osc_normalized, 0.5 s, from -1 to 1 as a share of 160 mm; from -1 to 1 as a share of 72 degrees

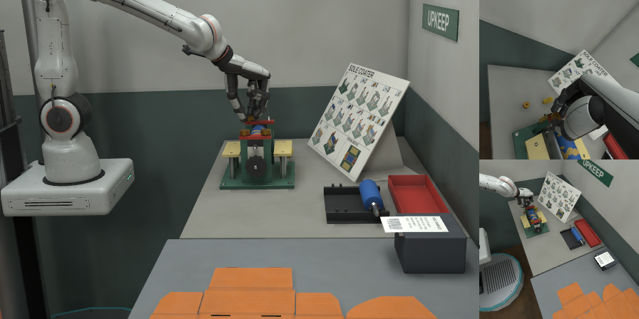R 549 141 166, 7 7 -100, 74 66 10, 14, tips 21 47 176, 34 81 178, 8 83 177, -14 61 80, -31 59 72. Base. Camera 669 -1569 532, -9 96 -28, 100 8 -5

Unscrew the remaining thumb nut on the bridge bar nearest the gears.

[0.003, -0.001, -0.007, 0.007, -0.007, 0.214, 0.69, 0.004, -0.159, 0.053, 0.015, 0.091, 0.025, 0.000, 0.082, 0.025, 0.000, 0.000, 0.000, 0.000, 0.000, 0.000, 0.000, 0.000, 0.000]
